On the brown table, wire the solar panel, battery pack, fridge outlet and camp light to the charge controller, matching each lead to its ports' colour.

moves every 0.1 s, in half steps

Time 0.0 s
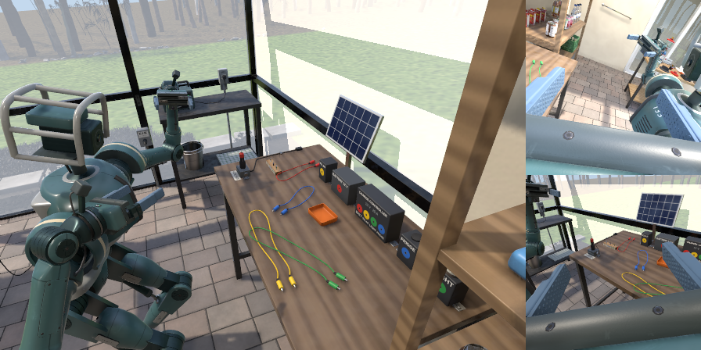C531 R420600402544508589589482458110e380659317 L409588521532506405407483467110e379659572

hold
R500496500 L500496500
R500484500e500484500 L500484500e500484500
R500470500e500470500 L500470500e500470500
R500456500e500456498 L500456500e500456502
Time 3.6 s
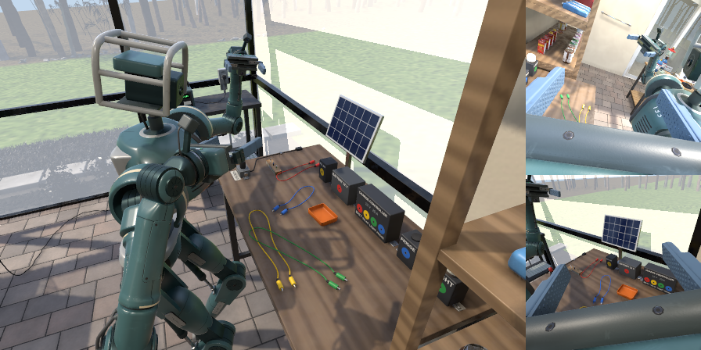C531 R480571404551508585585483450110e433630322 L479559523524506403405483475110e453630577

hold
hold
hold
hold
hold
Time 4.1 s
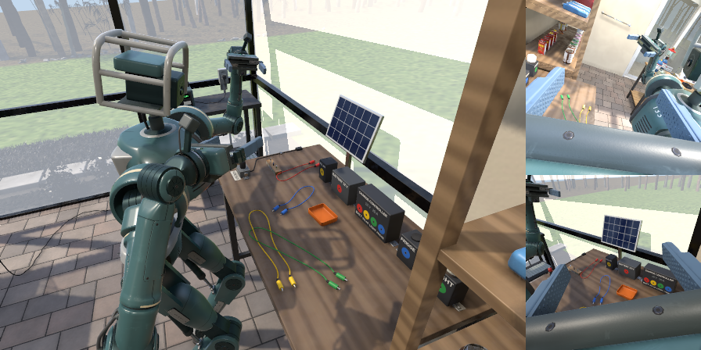C531 R480571404551508585585482450110e433630322 L479559523524506403405483475110e453630577

hold
E501502
E508519
E519548
E531579
E538597
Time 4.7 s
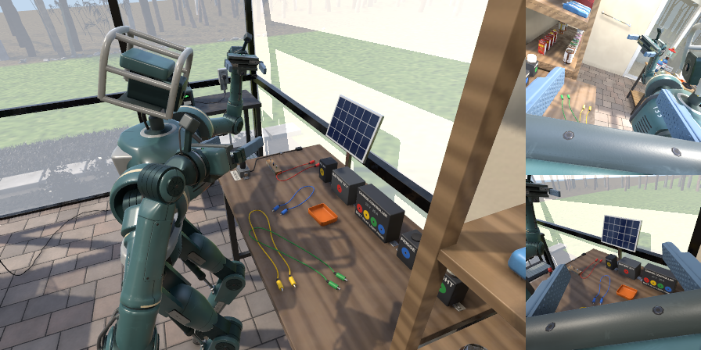C531 R480571404551508585585482450110e433630322 L479559523524506403405483475110e453630577

E536593
E526568
hold
hold
hold
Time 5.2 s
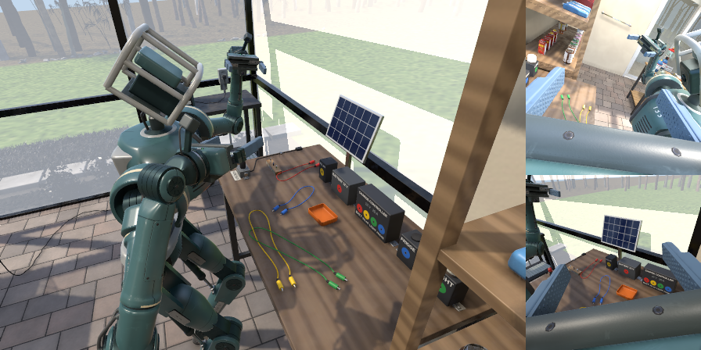C531 R480571404551508585585482450110e433630322 L479559523524506403405483475110e453630577

hold
hold
hold
L503514486502500500460
L505528472506500501460
L511546453510500500460
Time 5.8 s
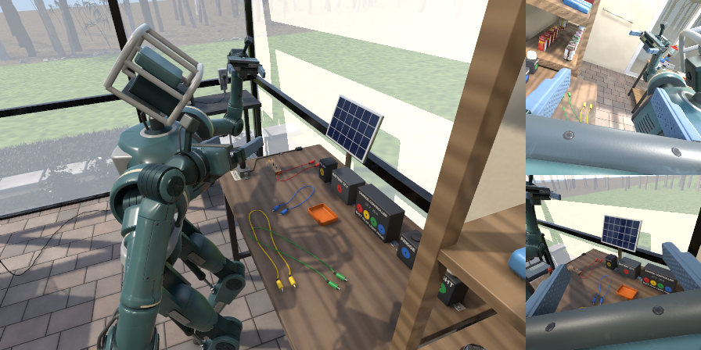C531 R480571404551508585585482450110e433630322 L480563520524509403405483475092e453632576

L515560440514500501460
L517572432516500501460
L517574428516500501460
L518574426516500501460
L519574428518500501500
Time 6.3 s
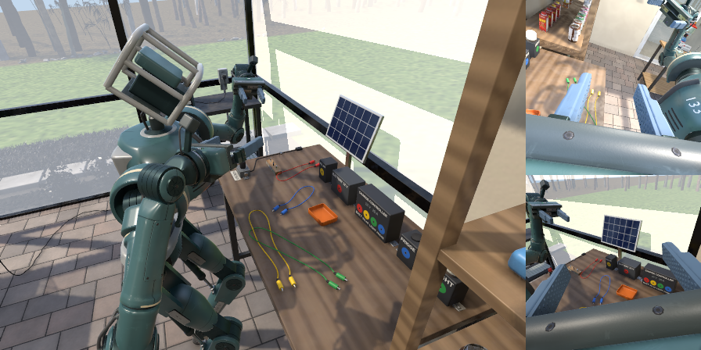C531 R480571404551508585585482450110e433630322 L485582501524523406405486472047e453639573

L519576428518500501500
L521574429516500501500
L523574429516500501500e515510486
L525574429516500501500
L528574428518500501500
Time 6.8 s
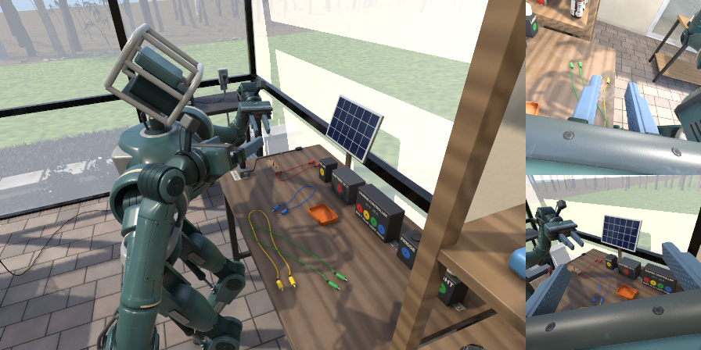C531 R480571404552508585585482450110e433630322 L491602482523537410405489471030e456642570

L528572426518500501500
L526574426516500503500
L524576425516500503500
L518578424518498501500
L514576425518498501500
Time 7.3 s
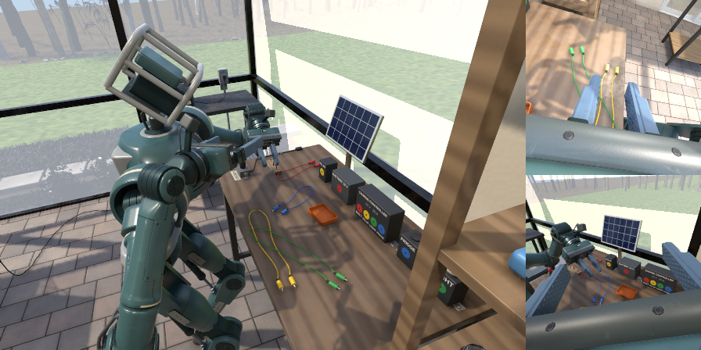C531 R480571404552508585585482450110e433630322 L496622461522551417405492470030e466644561

L509574428516498501500
L508572434516500501500
L507570438514500501500
L509566439514500503500
L509564441514498503500
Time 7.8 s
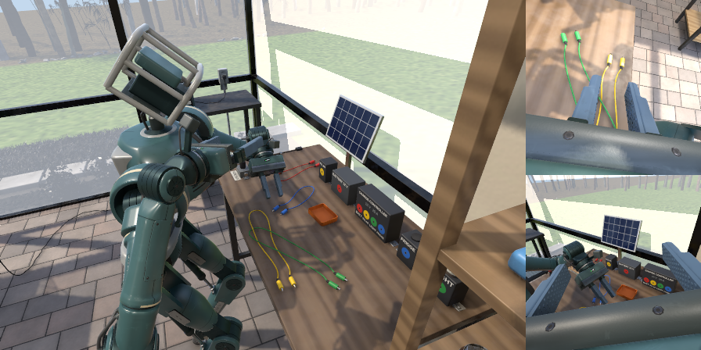C531 R480571404552508585585482450110e433630322 L499641444521562424405495469030e475650547

L511562441514498501500
L511562443514500501500
L513562443514500503500
L513562441514500503500
L513562439514500501500
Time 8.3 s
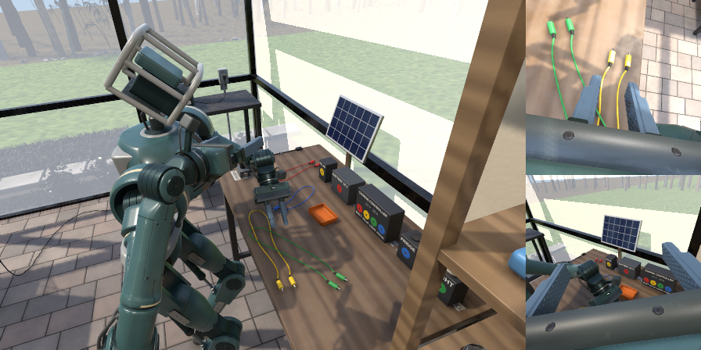C531 R480571404552508585585482450110e433630322 L502657428520572433405497468030e480654531

L513562441514500501500
L515560442514500501500
L515558444514500501500
L514556446512500502500
L510546457510500502500
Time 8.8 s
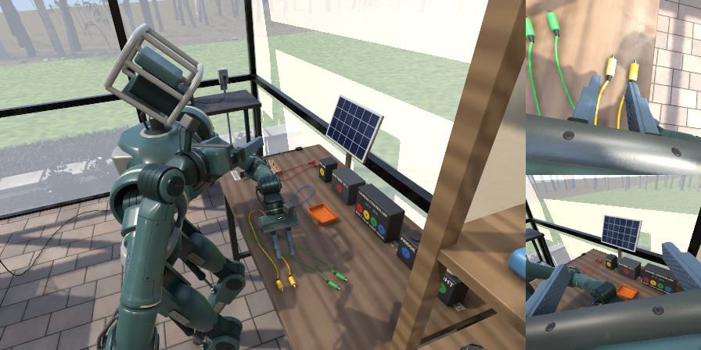C531 R480571404552508585585482450110e433630322 L506673413519580442405499468030e482655515

L508532469506500501500
L503514484
L501504496
hold
hold
L506512489502498498500
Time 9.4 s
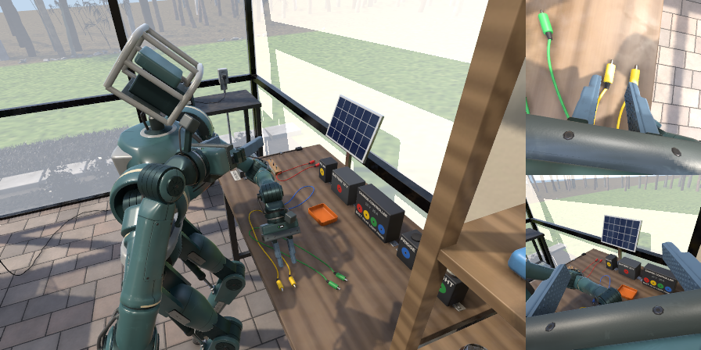C531 R480571404551508585585482450110e433630322 L506676410518581444405500468030e482655511

L513526476
L515536474
L512540480
L506538489
L501534496500500500470e487516495
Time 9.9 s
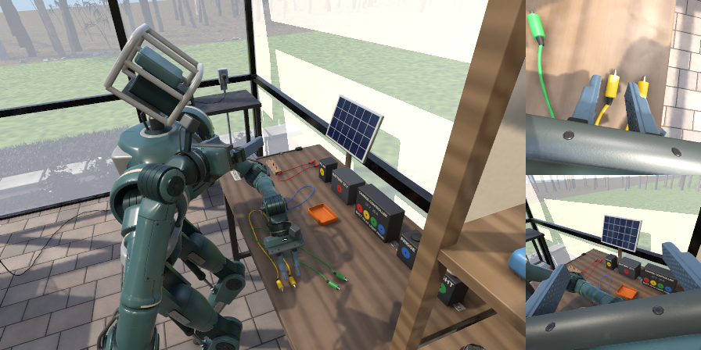C531 R480571404551508585585482450110e433630322 L509685405519581445405500467030e481657506

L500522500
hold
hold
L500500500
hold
